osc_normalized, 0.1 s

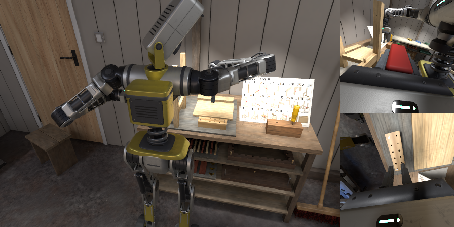R 386 -226 964, 0 0 -100, 100 0 0, 20. L 208 150 1057, 16 -99 3, -99 -16 0, 42. Base. Camera -821 -299 1620, 81 24 -53, 25 -97 -4

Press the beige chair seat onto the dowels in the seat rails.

[-0.001, -0.001, -0.059, -0.002, 0.005, 0.000, 0.20, 0.000, 0.000, 0.000, 0.000, 0.000, 0.000, 0.42, 0.000, 0.000, 0.000]
